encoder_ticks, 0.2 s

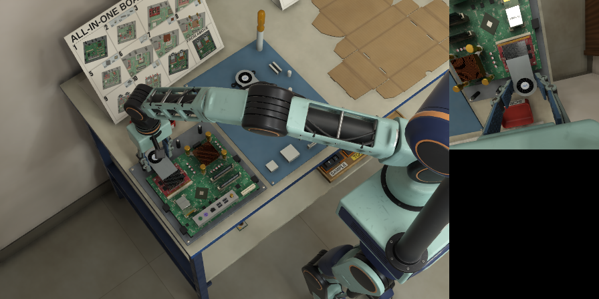R joints -49 67 -23 62 25 56 24, 537 391 58, 0 -1 -100, -1 100 -1, 56. Torso joints 430. Base. Camera -184 678 1521, 38 -27 -88, -61 -80 -2
1491,2814,1791,2748,2333,2682,2325,56,430,0,0,2048

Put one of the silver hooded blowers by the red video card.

1490,2812,1792,2754,2334,2678,2325,71,430,0,0,2048
